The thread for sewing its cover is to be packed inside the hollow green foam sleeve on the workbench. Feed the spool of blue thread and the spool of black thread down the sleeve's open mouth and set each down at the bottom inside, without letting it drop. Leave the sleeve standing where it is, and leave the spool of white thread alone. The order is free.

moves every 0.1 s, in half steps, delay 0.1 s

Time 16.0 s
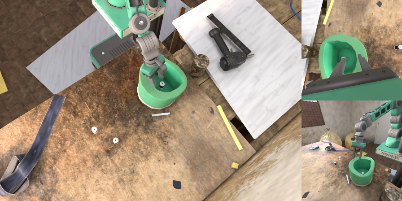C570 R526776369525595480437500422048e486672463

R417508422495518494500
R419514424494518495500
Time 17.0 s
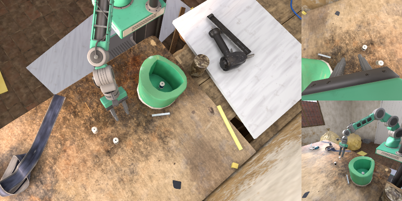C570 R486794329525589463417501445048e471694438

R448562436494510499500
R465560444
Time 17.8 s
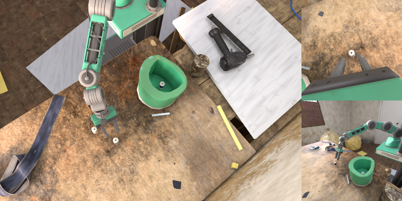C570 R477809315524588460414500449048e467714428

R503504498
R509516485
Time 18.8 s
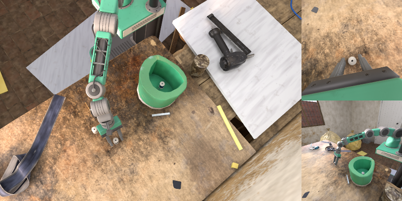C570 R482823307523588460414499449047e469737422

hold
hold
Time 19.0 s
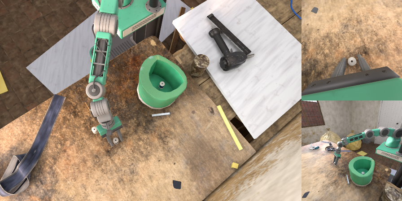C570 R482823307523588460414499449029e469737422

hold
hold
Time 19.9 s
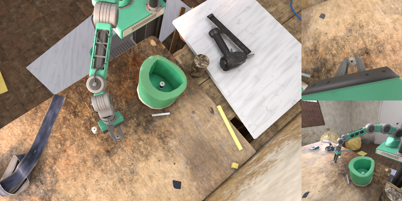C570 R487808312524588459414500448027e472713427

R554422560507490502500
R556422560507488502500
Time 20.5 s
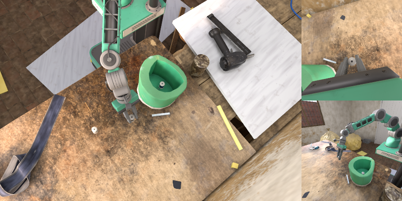C570 R505784331525590466421499439027e480689442

R570452575505488504500
R570458578505488504500
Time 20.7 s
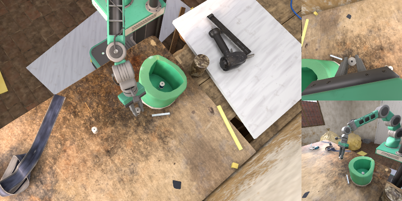C570 R514777341526591469424499435027e483683448

R574470580505488504500
R575482581505488504500
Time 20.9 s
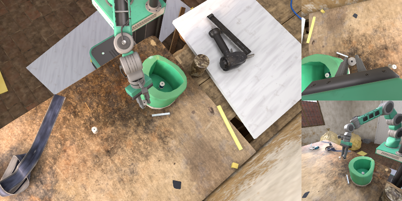C570 R519774347526592471426499433027e486678453

R576492583505488504500
R575498581505490504500
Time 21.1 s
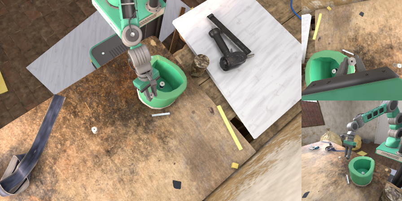C570 R528773356526593473429499430027e488675459

R574512580505492504500
R567524574504494502500
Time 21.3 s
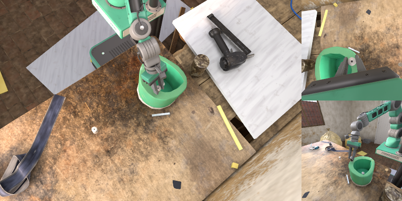C570 R537774366525594476432499427027e491673463

R558540562
R543552546
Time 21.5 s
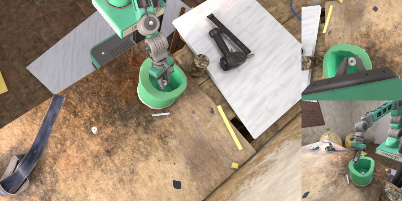C570 R543776372525594477433500426027e493673465

R526556528
R514546515
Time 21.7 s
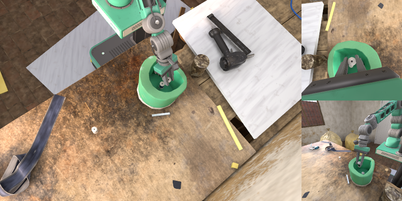C570 R547784376525594477433500426027e494674465

R506528508
hold
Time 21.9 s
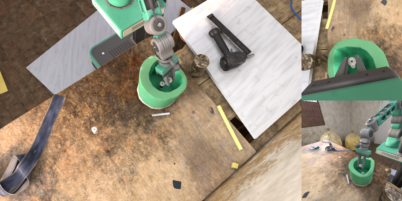C570 R548787377525594477433500426027e495674464

hold
hold
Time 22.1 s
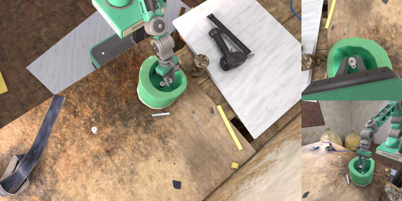C570 R548787378525594477433500426027e495674464

hold
R499524498
R499548496
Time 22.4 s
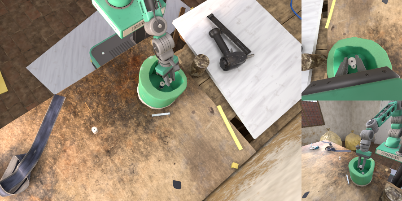C570 R548787377525594477433500426027e496675463

R499570496
R498580497
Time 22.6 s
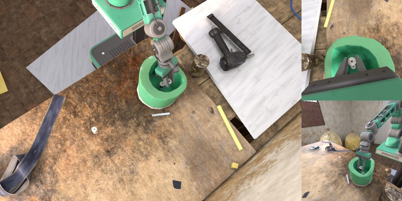C570 R548794377525594477433500426027e497678460

R497580500
R500572500
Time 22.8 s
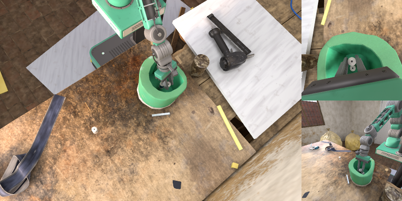C570 R548805377525594478433500426027e498681456

R500556500
R500548500
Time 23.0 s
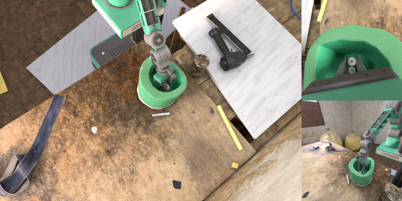C570 R548810377525594477433500426027e500684454

R500536500
R500526500
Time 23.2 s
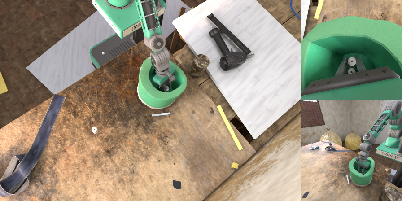C570 R548816377525594477433500426027e501687452

hold
R498504501
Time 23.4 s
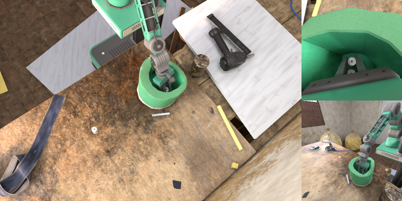C570 R548817376525594477433500426027e501687451

hold
hold
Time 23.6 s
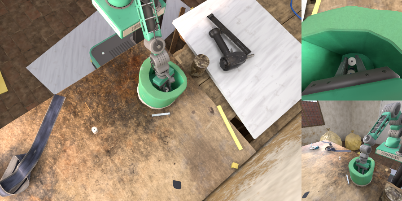C570 R548817377525594477433500426027e501687451

R500500500500500500521
hold
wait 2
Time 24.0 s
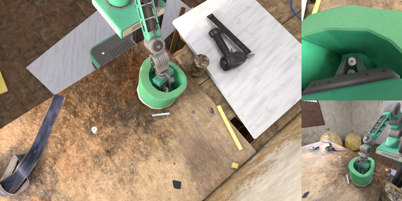C570 R548817377525594477433500426027e501687451

hold
hold
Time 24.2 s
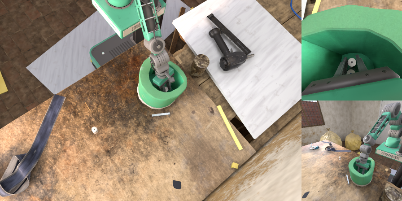C570 R548817377525594477433500426040e501687451

hold
hold
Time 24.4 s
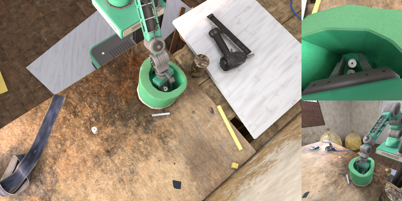C570 R548817377525594477433500426048e501687451

R500496500
R500476500
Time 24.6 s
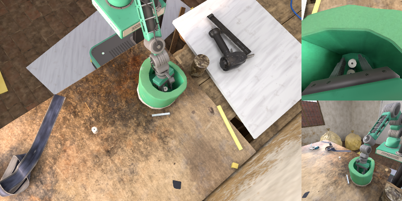C570 R548816377525594477433500426048e501687451

R500452500
R500424500
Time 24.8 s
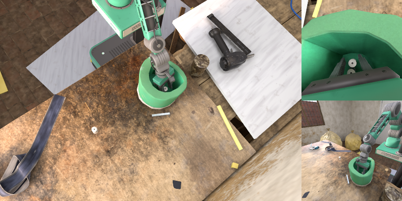C570 R548812377525594477433500426048e500685453

R500408500
R500398500
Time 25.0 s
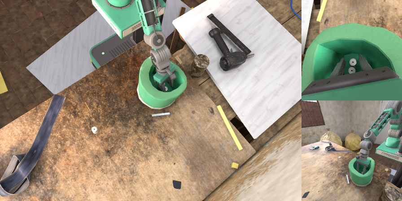C570 R548803377525594477433500426048e498680457

R500394500500500500500
R498394501496500498500
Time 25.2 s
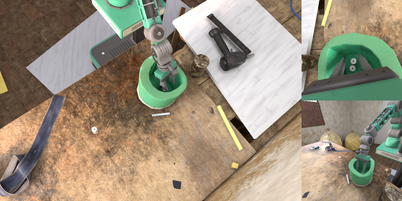C570 R548791377526594476433500426048e496676462

R498396504491500495500
R494398512488500494500
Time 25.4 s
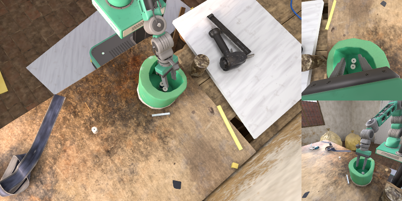C570 R547780377527592473433498426048e493672468

R490402520488498494500
R487412525490498493500
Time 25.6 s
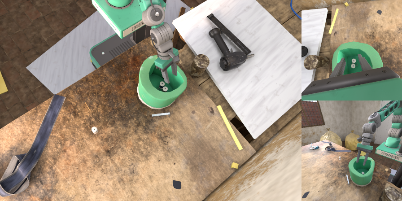C570 R547770379529590469433496426048e490668475

R485428527491500495500
R485446524495500496500
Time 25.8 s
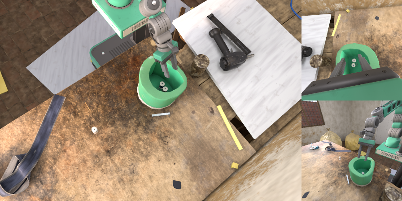C570 R545762382532588465433495426048e486665482

R490460520
R493478510500500500500
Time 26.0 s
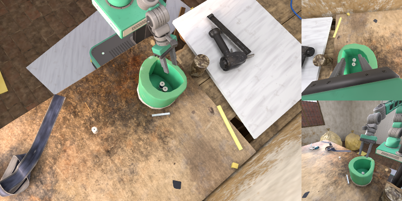C570 R544757384532588464433495426048e485664486

R498492504
hold
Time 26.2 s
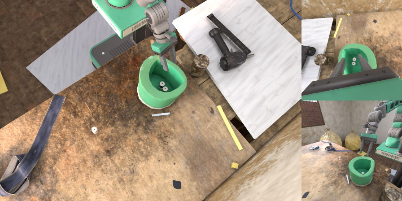C570 R543756384532588464433495426048e484664487

hold
hold
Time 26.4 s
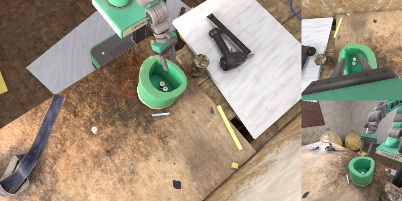C570 R543756385532588464433495426048e484664487

hold
hold
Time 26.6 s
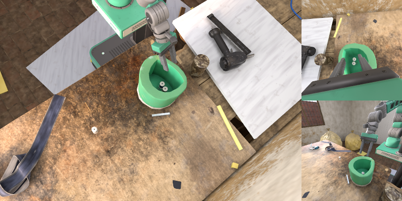C570 R543756385532588464433495426048e484664487

hold
hold
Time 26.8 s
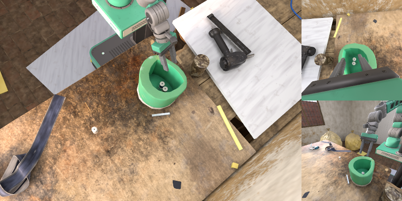C570 R543756384532588464433495426048e484664487

hold
hold
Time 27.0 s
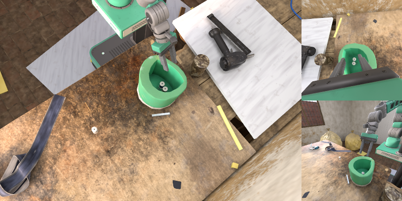C570 R543756384532588464433495426048e484664487

done
